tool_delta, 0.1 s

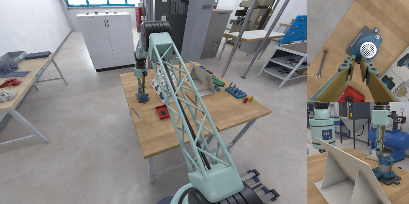R -113 706 993, 0 100 0, 65 0 76, 18. Camera 858, 0 66 75, 100 0 0

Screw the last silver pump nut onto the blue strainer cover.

R500500500500500500509
